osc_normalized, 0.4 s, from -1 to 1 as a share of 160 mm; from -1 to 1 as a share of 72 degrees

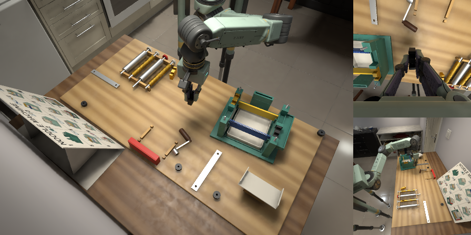R 695 -38 176, 0 -1 -100, -33 -94 1, 14. Base. Camera 1196 -11 795, -54 -9 -83, -12 99 -3

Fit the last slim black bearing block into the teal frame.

[0.108, 0.621, 0.106, -0.004, -0.004, -0.030, 1.00, 0.000, 0.000, 0.000]
